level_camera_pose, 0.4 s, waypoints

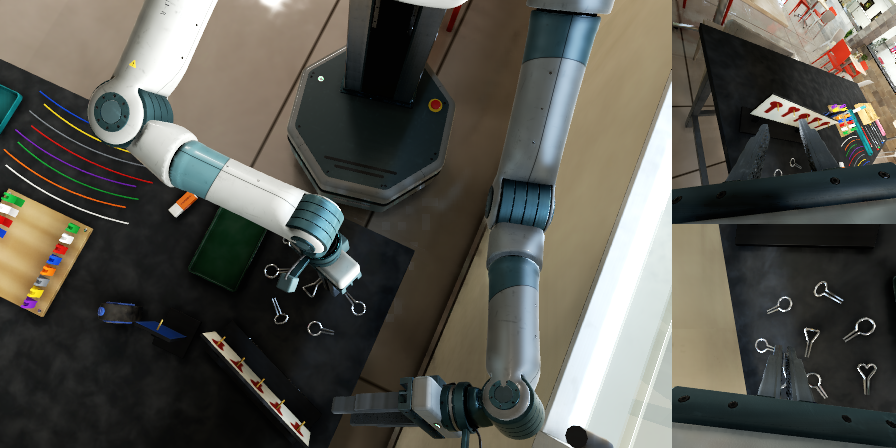R 9 971 56, 12 95 -30, -70 30 65, 7. L 34 844 -153, -84 53 -12, -52 -72 46, 48. Camera 1036, 1 98 18, 100 -1 0
R502743264512595470430530565007 L509711212416553488448428546048

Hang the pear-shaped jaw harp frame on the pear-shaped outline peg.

R494730252542589482464535587000 L508707233422562489457461581048
